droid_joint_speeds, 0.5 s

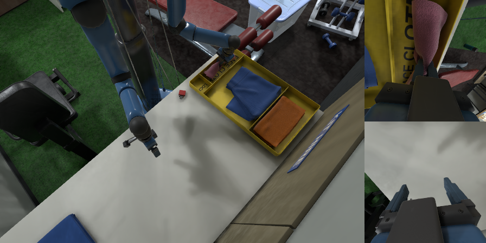R joints 21 -3 112 2 -103 -103, 410 -337 158, 10 0 -99, 98 -14 10, 94. L joints 29 -11 99 -8 -102 -118, 261 351 48, -29 0 -96, -96 -3 29, 14. Torso joints 812. Base. Camera 783 -437 1206, -31 26 -91, 70 71 -4

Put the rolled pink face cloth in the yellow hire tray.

[0.00, 0.00, 0.00, 0.00, 0.00, 0.00, 0.00, -0.03, 0.06, -0.11, -0.05, -0.05, 0.00, 0.90, 0.000, 0.000, 0.000, 0.000]
